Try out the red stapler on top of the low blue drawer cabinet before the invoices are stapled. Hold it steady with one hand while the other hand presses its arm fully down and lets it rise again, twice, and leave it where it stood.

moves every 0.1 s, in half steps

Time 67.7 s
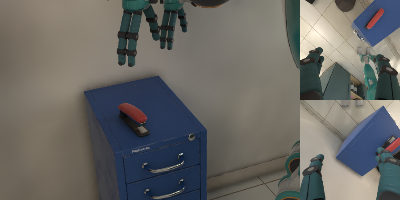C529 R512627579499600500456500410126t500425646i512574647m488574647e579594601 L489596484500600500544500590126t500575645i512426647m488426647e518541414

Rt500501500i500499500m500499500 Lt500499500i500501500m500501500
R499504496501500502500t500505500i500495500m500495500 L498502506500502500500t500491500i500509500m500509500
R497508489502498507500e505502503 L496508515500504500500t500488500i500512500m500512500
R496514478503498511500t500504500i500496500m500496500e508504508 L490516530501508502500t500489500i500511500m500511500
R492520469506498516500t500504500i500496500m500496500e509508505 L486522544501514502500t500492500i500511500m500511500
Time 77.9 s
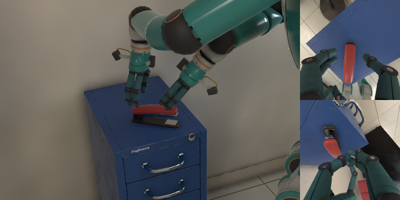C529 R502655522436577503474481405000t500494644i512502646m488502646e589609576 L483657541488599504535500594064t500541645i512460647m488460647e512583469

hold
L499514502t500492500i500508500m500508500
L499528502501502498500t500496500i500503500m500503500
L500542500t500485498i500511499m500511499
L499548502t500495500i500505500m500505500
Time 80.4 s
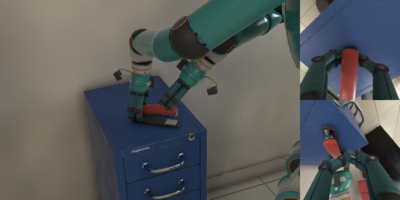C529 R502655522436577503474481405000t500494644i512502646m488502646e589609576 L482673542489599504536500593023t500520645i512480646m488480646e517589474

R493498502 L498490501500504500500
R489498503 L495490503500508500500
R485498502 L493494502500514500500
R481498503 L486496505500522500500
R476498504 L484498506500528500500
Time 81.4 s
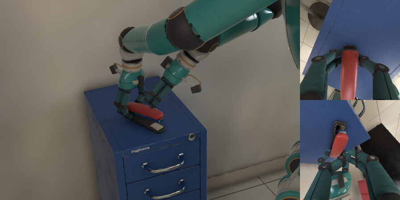C529 R491654524436577503473481405000t500494644i512502646m488502646e582604573 L476671544491599508568500573023t500520645i512480646m488480646e515585479

R470504504 L481498507501534498500
R472508505 L481500507500532500500
R476508506 L486502507500528500500
R480508505500498500500 L490502506500520500500
R485508502 L493504502500512500500
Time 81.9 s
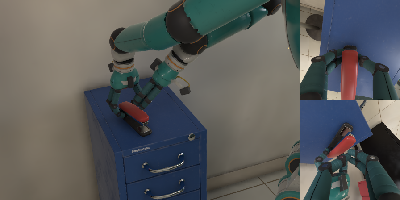C529 R483655526436577503474481405000t500494644i512502646m488502646e578600570 L472672546495599510587500549023t500520645i512480646m488480646e515583485

R489508501 L498506501500506500500
R494506500 L498506499
R498502501
L500502500
hold
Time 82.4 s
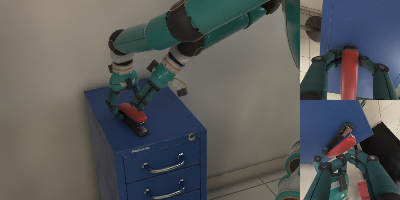C529 R481656526436577502474481405000t500494644i512502646m488502646e577599569 L471673547495599510588500547023t500520645i512480646m488480646e516583486

hold
R499510502
R499520502
R502530499
R503532497
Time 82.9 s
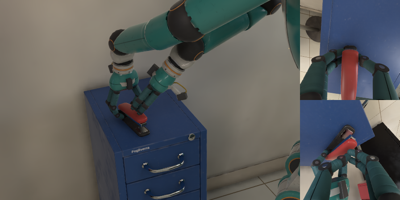C529 R481660526435576502474481405000t500494644i512502645m488502646e577599568 L471673547495599510588500547023t500520645i512480646m488480646e516583486

R505540497
R504542499
R504540501501500498500
R505538503
R507538506i500503503
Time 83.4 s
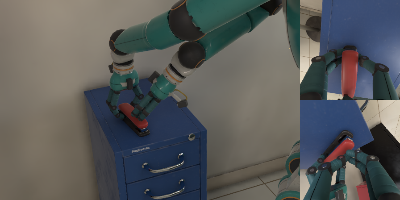C529 R481664524434575501476480405000t500493645i512499642m488502646e578598565 L471673547495599510588500547023t500520645i512480646m488480646e516583487

R507538512
L498500499
hold
R508534517t500501500
R506524516
R506510516i500503504
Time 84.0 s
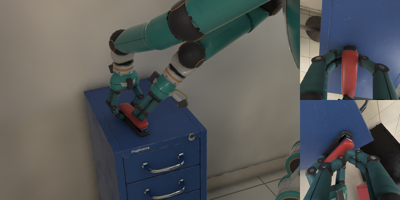C529 R481664524435576501476480405000t500493645i512501643m488502646e577599565 L471673547495599510588500547023t500520645i512480646m488480646e516583487

R504492518t500500499
R500474516
R498468516i500500501
R497472510t500501500
R497476503e494492513
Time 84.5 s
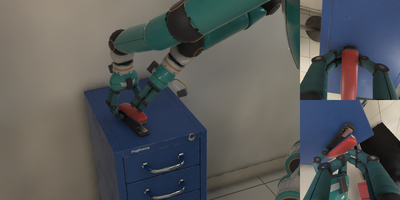C529 R481657526436577502475481405000t500493644i512503646m488502646e577600569 L471673547495599510588500547023t500520645i512480646m488480646e515584486

R500482500
R502496501
R502508501i500499500
R501520498
R501528498i500498500
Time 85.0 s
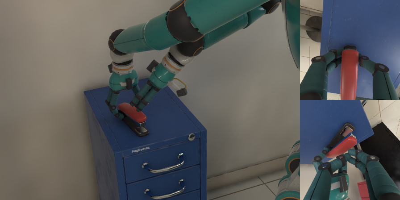C529 R481657526436576502474481405000t500493645i512503646m488502646e577599570 L471673547495599510588500547023t500520645i512480646m488480646e515583486

R503532497i500498499
R503536497
R505542497t500502500
R507544498
R506542502
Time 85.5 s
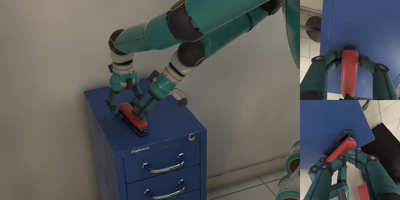C529 R481663525434575501475480405000t500493645i512500644m488502646e577599566 L471673547495599510588500547023t500520645i512480646m488480646e516583487

R505538503
R509538506t500502499
R510538509
hold
Rt500501499i500501503
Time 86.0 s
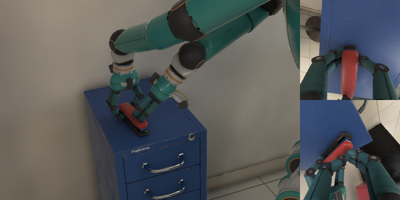C529 R481664523434575500476479405000t500493645i512502643m488502646e577598564 L471673547495599510588500547023t500520645i512480646m488480646e516583487

R505532520i500500503
R504522522 L498500499500500500500
R504508524
R500490523
R496472522
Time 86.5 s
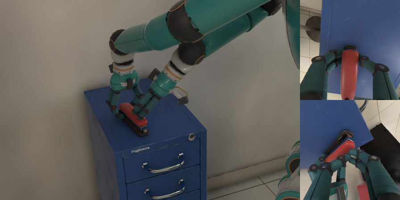C529 R481661525435576501475480405000t500493644i512505646m488502646e578599567 L471673547495599510588500547023t500520645i512480646m488480646e515584486

R497462518t500501500
R499460512 L499500498
R498470501i500497499
R500488500
hold
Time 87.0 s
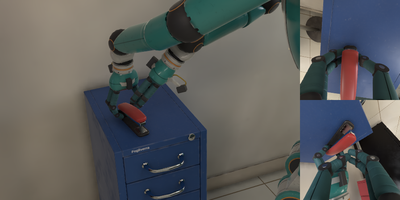C529 R481654526436576502475481405000t500493645i512503646m488502646e577599571 L471673547494599510588500547023t500520645i512480646m488480646e515583486

Lt500487495i500511496m500511496
hold
hold
R502504499
R502506499
hold
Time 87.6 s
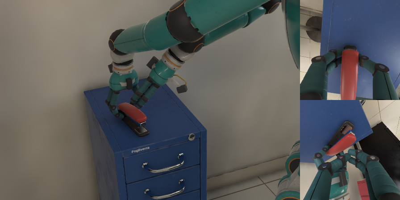C529 R481654526436576502474481405000t500493645i512503646m488502646e577599571 L471673547494599510588500547023t500520645i512480646m488480646e515583486

hold
R501502498
hold
R504498499t500496502i500504502m500505502 Lt500493498i500505498m500506498
R508494500t500470508i500530507m500531508 Lt500499500i500501500m500501500
R518490501t500444505i500558504m500556505 Lt500501500i500499500m500498500
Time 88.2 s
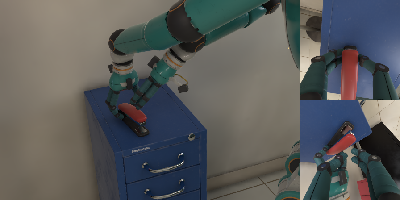C529 R482654526435576502475481405008t500485648i512511649m488511649e578599571 L471673547494599510588500547024t500521645i512480646m488480646e515583486

R529486500t500441498i500561498m500560498 Lt500503500i500497500m500497500
R537484500t500461494i500544493m500544493 L502496501t500504500i500496500m500496500
R539484500t500479494 L500486500t500508500i500492500m500493500
R544486499 L501470498t500515500i500485500m500485500
R546488500t500496498e523516523 L502454499t500522500i500478500m500478500
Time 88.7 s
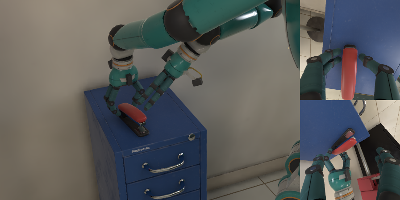C529 R493649526436577502475481405126t500424646i512573647m488573647e583604577 L471668546494599510588500547049t500534646i512468647m488468647e514582483

R546490498t500500499e523516521 L505442497t500526500i500474500m500474500
R546492500500502500500e524516517 L507434496t500525500i500472500m500472500e481480462
R544494499 L510430492t500527499i500477500m500477500e482480460
R538496498 L515430490t500521500i500483500m500483500
R533498499m500501500 L521438485t500512500i500487499m500487499
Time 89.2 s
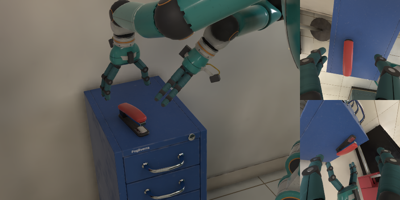C529 R505647525436576502474481405126t500425645i512574647m488573647e589608581 L474650544494599510588500547125t500573646i512431647m488431647e509576473

R527498499 L526450482t500505499
R521500499 L526464482
R513500499 L521480485t500501500
R508500500 L513490489
hold
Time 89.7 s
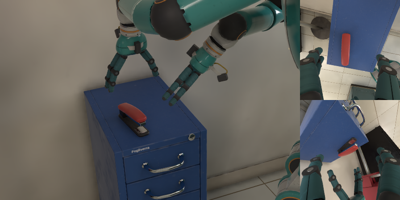C529 R509647525436577502474481405126t500425645i512574647m488574647e592610582 L479643541494599510588500547126t500576646i512426646m488426646e507573464

hold
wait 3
R498498499
hold
hold
hold
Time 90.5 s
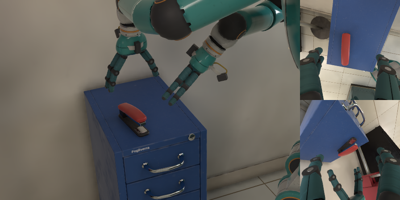C529 R509647525436577502474481405126t500425645i512574647m488574647e592610582 L479643541495599510588500547126t500576646i512426646m488426646e507573464

hold
hold
hold
hold
hold
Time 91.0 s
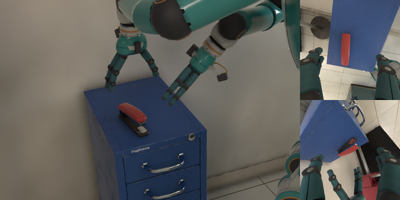C529 R509647525436577502474481405126t500425645i512574647m488574647e592610582 L479643541495599510588500547126t500576646i512426646m488426646e507573464

done
